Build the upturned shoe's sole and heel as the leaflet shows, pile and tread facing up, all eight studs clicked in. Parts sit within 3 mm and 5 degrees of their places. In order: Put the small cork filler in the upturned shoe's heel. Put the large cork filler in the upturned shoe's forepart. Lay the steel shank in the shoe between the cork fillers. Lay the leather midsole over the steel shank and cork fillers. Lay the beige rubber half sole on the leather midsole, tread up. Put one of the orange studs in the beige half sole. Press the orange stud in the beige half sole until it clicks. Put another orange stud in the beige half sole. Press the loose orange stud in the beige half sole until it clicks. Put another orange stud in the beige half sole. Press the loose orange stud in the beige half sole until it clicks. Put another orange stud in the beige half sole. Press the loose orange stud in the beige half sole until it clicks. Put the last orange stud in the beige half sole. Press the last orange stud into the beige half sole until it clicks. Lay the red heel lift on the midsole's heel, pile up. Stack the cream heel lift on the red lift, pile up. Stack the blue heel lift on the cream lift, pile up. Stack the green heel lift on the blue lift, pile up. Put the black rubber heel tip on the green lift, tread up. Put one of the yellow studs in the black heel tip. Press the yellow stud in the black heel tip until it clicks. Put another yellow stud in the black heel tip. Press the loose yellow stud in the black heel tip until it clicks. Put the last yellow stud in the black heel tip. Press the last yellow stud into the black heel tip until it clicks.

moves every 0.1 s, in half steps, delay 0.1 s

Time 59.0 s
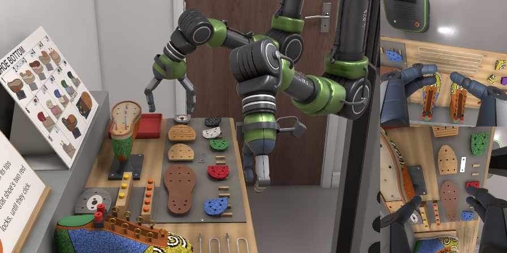C524 R486629577500600501600500499088t500447645i512552647m488552647e570599625 L530620458500600501504501400022t500520630i512481631m488481631e587600527

R522630563
R516634546
R511624528499500501500
R507604516
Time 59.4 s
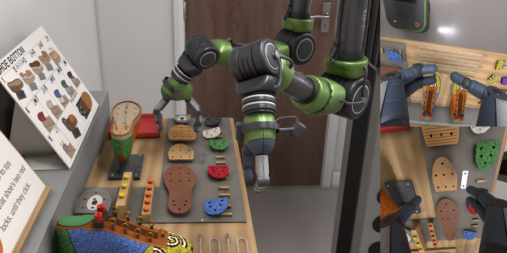C524 R489649587501600501600499499088t500447645i512552647m488552647e580600633 L530620458500600500504500400022t500520630i512481631m488481631e587600527

R504572507
hold
hold
hold
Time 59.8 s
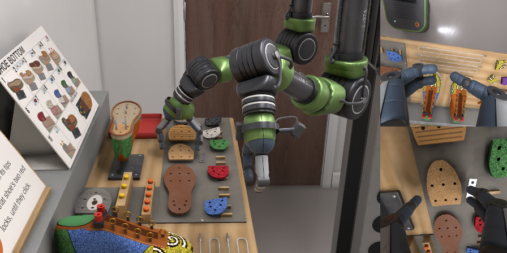C524 R490663589500600500600500499088t500447645i512552647m488552647e581600634 L530620458500600500504500400022t500520630i512481631m488481631e587600527

R501500501
hold
R501502501
R503510500
R504520501
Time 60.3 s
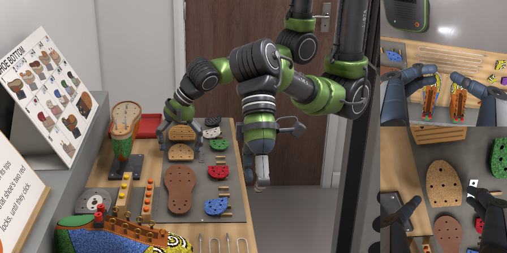C524 R490664589500600500600500499088t500447645i512552647m488552647e581600634 L530620458500600500504500400022t500520630i512481631m488481631e587600527

R504528501
R504528501
R503520500
R503510500
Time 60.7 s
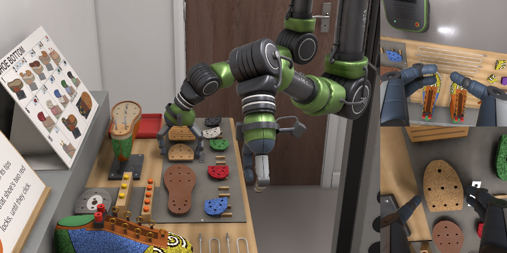C524 R490668589500600500600500499088t500447645i512552647m488552647e581600633 L530620458500600500504500400022t500520630i512481631m488481631e587600527

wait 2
Rt500505500i500497500m500496500
Ri500496500m500495500
Rt500505500i500496500
Rt500505500i500496500m500495500
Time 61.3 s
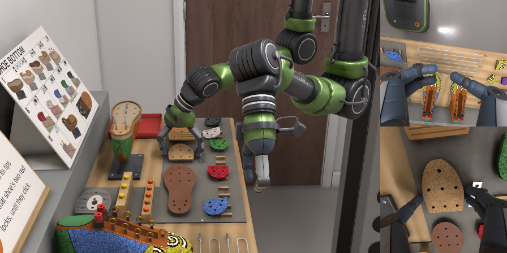C524 R490669589500600500600500500083t500450645i512550647m488551647e581600633 L530620458500600500504500400022t500520630i512481631m488481631e587600527

Rt500505500i500495500m500495500
Rt500505500m500495500
Rt500501500i500495500m500499500
Rt500505500i500497500m500497500
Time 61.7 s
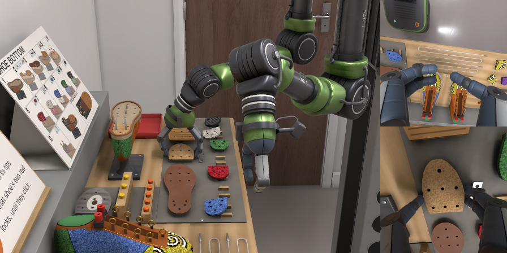C524 R490669589500600500600500499075t500454645i512546647m488546647e581600633 L530620458500600500504500400022t500520630i512481631m488481631e587600527

Rt500514499i500491500m500490500
Rt500523497i500485499m500483499
R501496501t500524496i500482498m500481498
R501476501t500524496i500480498m500480498
R501452501m500479498
